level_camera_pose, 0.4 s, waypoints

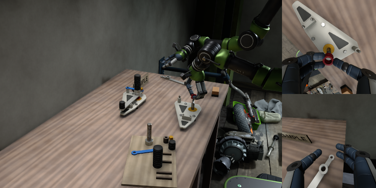R 146 515 1571, -81 58 9, 12 1 99, 36, tips 0 -27 145, 12 26 146, -12 26 146. L 241 513 1102, 0 100 0, -44 0 90, 16, tips 0 17 129, 12 -18 131, -12 -16 131. Base. Camera 596, 0 41 91, 100 0 0
R537629643419558509512501599036t500500500i500500500m500500500 L560628525500600500456500590016t500500500i500500500m500500500 B500500500

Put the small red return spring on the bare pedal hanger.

Rt500501500 L560633525500600500456500590002t500494498i500505498m500505498
